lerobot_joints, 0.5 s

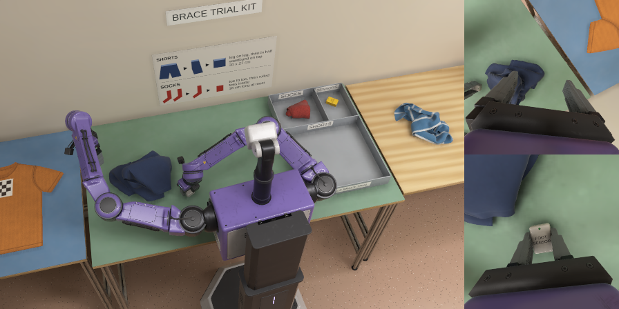R joints 116 -20 67 87 83 69 61, 360 205 19, 24 11 -96, 41 -91 0, 37. L joints 110 71 92 69 -32 -147 3, 493 550 222, 0 0 -100, 82 58 0, 92. Torso joints 645. Base. Camera -767 381 1770, 57 -19 -80, -30 -95 1
{"right_j1.pos": 115.7, "right_j2.pos": -20.2, "right_j3.pos": 67.3, "right_j4.pos": 87.4, "right_j5.pos": 83.0, "right_j6.pos": 68.6, "right_j7.pos": 61.2, "right_grip.pos": 40, "left_j1.pos": 110.4, "left_j2.pos": 71.0, "left_j3.pos": 92.2, "left_j4.pos": 69.4, "left_j5.pos": -31.6, "left_j6.pos": -147.5, "left_j7.pos": 3.2, "left_grip.pos": 98, "t1.pos": 645.1, "forward.pos": 0.0, "left.pos": 0.0, "turn_left.pos": 0.0}

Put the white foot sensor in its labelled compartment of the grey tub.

{"right_j1.pos": 117.6, "right_j2.pos": -18.3, "right_j3.pos": 68.9, "right_j4.pos": 89.2, "right_j5.pos": 83.7, "right_j6.pos": 69.9, "right_j7.pos": 60.2, "right_grip.pos": 35, "left_j1.pos": 110.4, "left_j2.pos": 71.0, "left_j3.pos": 92.2, "left_j4.pos": 69.4, "left_j5.pos": -31.6, "left_j6.pos": -147.5, "left_j7.pos": 3.3, "left_grip.pos": 98, "t1.pos": 645.2, "forward.pos": 0.1, "left.pos": 0.0, "turn_left.pos": 0.0}
